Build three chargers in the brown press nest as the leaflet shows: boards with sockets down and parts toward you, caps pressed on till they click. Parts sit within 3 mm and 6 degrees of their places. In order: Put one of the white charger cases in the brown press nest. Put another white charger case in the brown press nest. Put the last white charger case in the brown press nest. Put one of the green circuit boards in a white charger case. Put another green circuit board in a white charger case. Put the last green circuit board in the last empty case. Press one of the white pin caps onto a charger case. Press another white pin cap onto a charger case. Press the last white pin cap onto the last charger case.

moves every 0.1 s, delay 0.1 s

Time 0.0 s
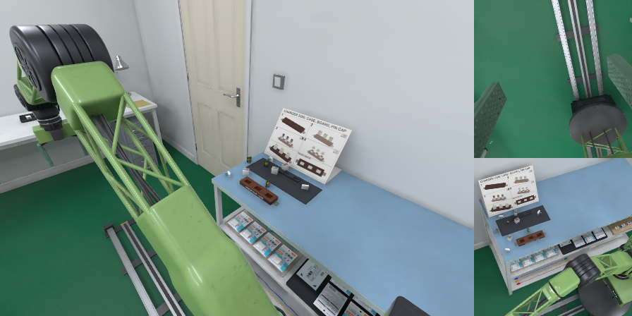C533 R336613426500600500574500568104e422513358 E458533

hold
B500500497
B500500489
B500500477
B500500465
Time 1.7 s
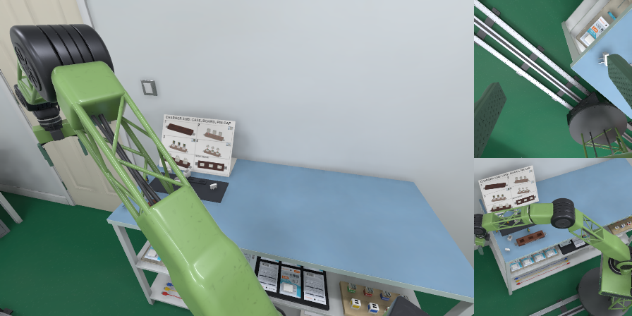C533 R336613426500600500574501568104e420513355 E458533

B500500452
B500500462
B500500473
B500500484
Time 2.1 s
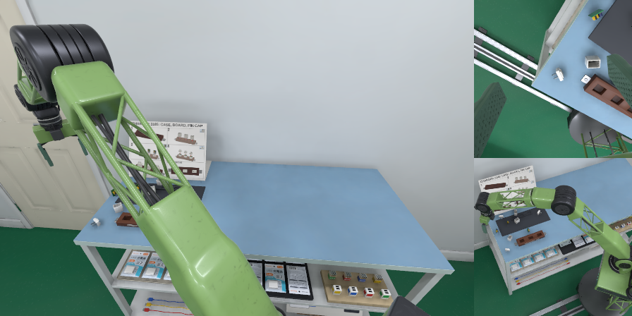C533 R336613426500600500574501568104e421513357 E458533

hold
hold
B500500500
E512502
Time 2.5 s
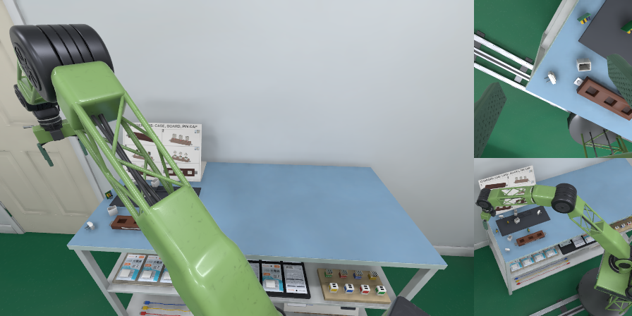C533 R336613426500600500574500568104e422513358 E458533

E539507
E572513
E597518
E605519
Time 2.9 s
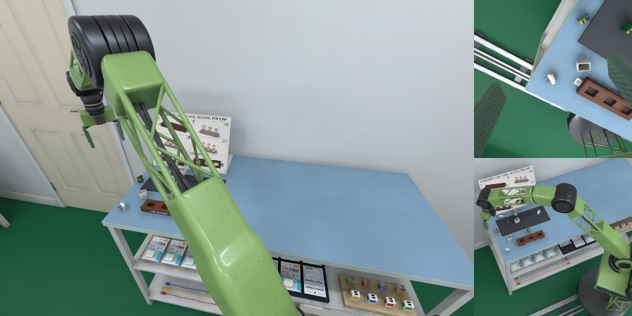C535 R376612454500600500585500553104e448512371 E469535

E591516
E560510
hold
hold
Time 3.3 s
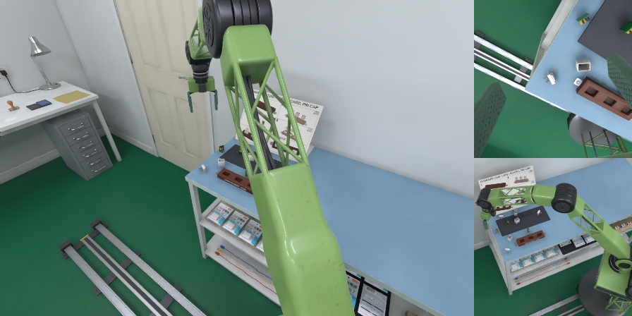C538 R469611485500600500598500518104e504511382 E490539

hold
hold
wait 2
R505509493500501500460
R512519484500503500460
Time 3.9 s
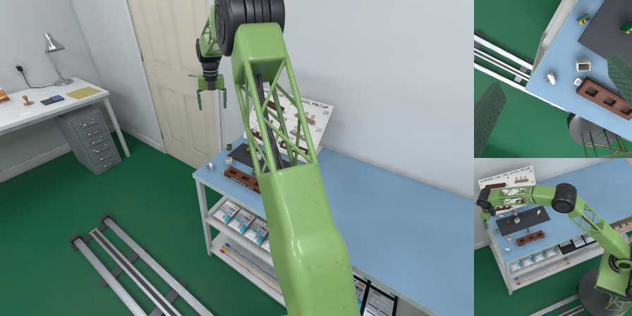C539 R472611486500600500599500517104e506511382 E491539

R517531477500504500460
R519542474500504500460
R520549474500504500472
R519550475500504500500
